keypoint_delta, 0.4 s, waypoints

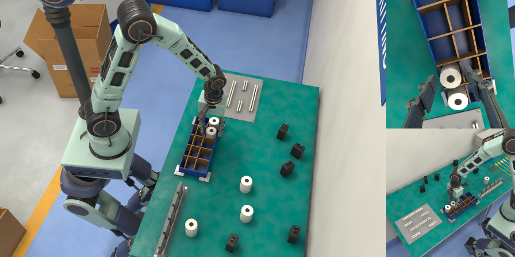R 67 1131 886, 0 100 1, -96 0 27, 56. Base. Camera 2000, 0 79 62, 100 0 0

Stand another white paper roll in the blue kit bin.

R500484500496500501504500499 B500500500
